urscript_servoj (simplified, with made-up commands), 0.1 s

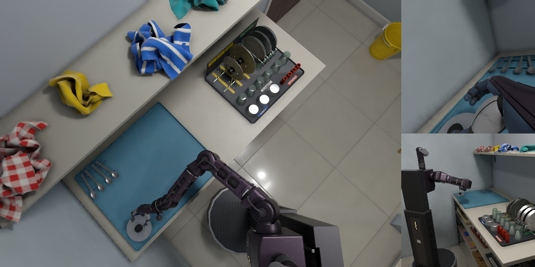R joints 61 47 -85 94 1 -27 147, 614 -96 93, 39 77 -50, 90 -45 0, 48, tips 13 9 104, 19 70 105, 6 70 105, -9 34 56, -18 33 50. Torso joints 711. Base. Camera 317 -269 1290, -1 -21 -98, -100 2 0
servoj([1.0599, 0.8123, -1.4918, 1.6434, 0.0130, -0.4718, 2.5729])
rq_move(102)
set_thumb([0.013, 0.009, 0.104])
set_index([0.019, 0.070, 0.105])
set_middle([0.006, 0.070, 0.105])
set_ring([-0.009, 0.034, 0.056])
set_little([-0.018, 0.033, 0.050])
set_torso([0.711])
set_base([0.000, 0.000, 0.0000])

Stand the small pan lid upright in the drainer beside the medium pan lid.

servoj([1.0231, 0.7720, -1.4700, 1.5927, -0.0223, -0.4589, 2.5790])
set_little([-0.017, 0.033, 0.050])
